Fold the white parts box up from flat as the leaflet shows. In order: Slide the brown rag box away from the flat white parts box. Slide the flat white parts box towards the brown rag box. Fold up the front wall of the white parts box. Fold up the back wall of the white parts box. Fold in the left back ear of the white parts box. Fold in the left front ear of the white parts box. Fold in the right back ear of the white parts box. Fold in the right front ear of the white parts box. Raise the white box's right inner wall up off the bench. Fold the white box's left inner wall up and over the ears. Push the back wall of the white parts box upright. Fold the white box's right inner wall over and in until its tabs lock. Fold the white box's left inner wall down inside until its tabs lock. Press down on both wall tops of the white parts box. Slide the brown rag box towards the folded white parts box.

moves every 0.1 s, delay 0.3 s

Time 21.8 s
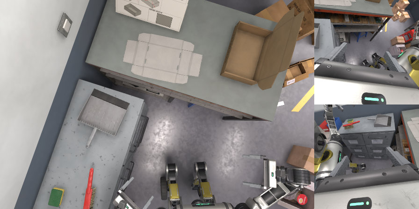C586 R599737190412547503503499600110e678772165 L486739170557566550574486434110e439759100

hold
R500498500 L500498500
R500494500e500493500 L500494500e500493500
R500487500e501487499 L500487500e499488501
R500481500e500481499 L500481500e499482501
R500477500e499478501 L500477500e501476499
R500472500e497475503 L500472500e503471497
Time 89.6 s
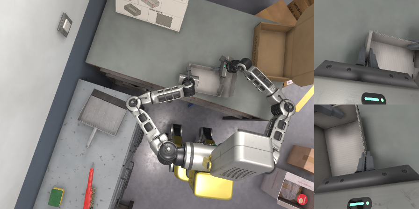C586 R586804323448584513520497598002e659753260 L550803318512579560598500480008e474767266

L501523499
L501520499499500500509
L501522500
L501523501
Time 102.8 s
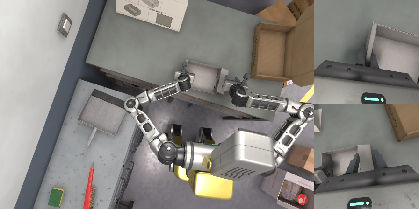C586 R605771304512577562598500480043e668729254 L542808323512584553597501477009e471765263

R548512523504498499500 L498505502503500499500
R547511523504497499503 L499498501505499499515
R547513523504497499500 L499491500
R545515522504498499500 L500482500502500500505
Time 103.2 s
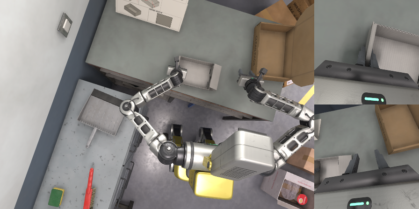C586 R624772313510574567599500484046e682732242 L535809329513584553597500477017e467765260

R534523516503499500500 L501468501
R521530509502499500500 L499459500501500500508e498481505
R509524504 L492456497
R502513501 L484459494500500500510
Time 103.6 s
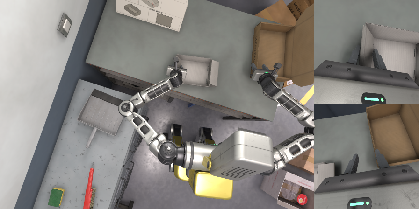C586 R645777323509570571599500488049e689737232 L534805329513581557597500478038e465764260

R499506500 L477463492
L473467492500500500504
L477474493
L483482495
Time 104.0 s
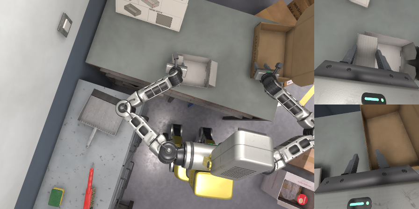C586 R650787326508568573599500489049e691742230 L531787328513581557597500478056e462756260

L491491497
hold
hold
hold
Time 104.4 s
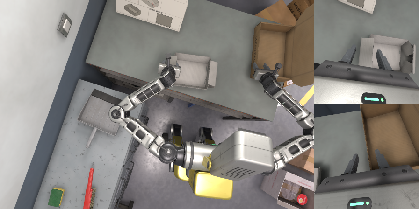C586 R650787326508568573599500489049e691742230 L521775325513581558597500477060e456750254

R499495500 L505502496501505501500
R498490500 L510504491502511503497
R494487499500500502500 L513504487502515503500
R489487499500500504503e498493503 L515504486503517503496
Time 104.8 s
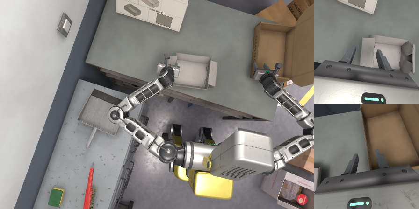C586 R650787326508568573599500489049e691742230 L521774324514581558597500477060e456750253

R483493498499500507500e499495502 L516505485503518503500
R479499497499499509500e499499502 L515506485503518503500
R478502498499499510500 L515505486503518503500
R477502498499500511500 L515504485503518503497e498497496
